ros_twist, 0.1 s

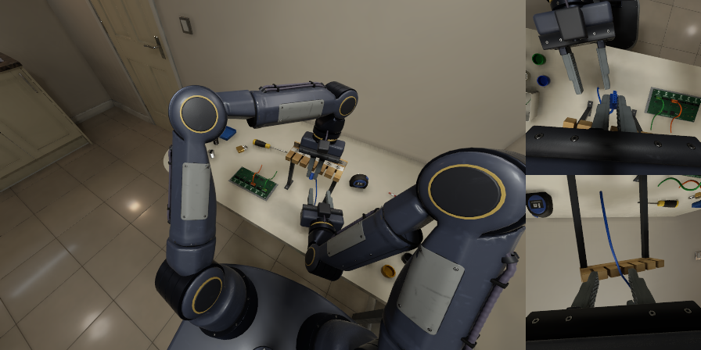R 426 -14 217, 96 20 -17, -20 98 0, 43. L 445 25 281, -21 1 -98, 6 100 0, 10. Camera 43 29 733, 58 24 -78, 37 -93 0

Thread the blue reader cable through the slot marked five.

right_twist: {linear: {x: 0.087, y: 0.034, z: -0.016}, angular: {x: 0.00, y: 0.00, z: 0.00}}
right_gripper: {position: 0.033}
left_twist: {linear: {x: -0.001, y: 0.004, z: -0.003}, angular: {x: 0.00, y: 0.00, z: 0.00}}
left_gripper: {position: 0.000}
